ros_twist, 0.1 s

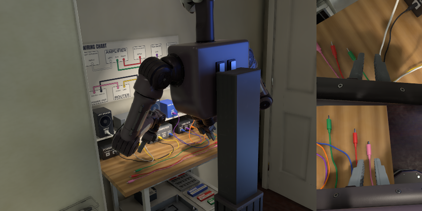R 347 -315 924, 0 -51 -86, -100 0 0, 19. L 446 119 956, 33 41 -85, 78 -63 0, 19. Base. Camera -714 736 1565, 81 -52 -27, -56 -82 -7

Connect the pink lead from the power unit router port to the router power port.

right_twist: {linear: {x: -0.006, y: -0.015, z: -0.034}, angular: {x: 0.00, y: 0.00, z: 0.00}}
right_gripper: {position: 0.019}
left_twist: {linear: {x: -0.145, y: 0.075, z: -0.054}, angular: {x: 0.00, y: 0.02, z: 0.67}}
left_gripper: {position: 0.019}
cmd_vel: {linear: {x: 0.000, y: 0.000}, angular: {z: 0.00}}
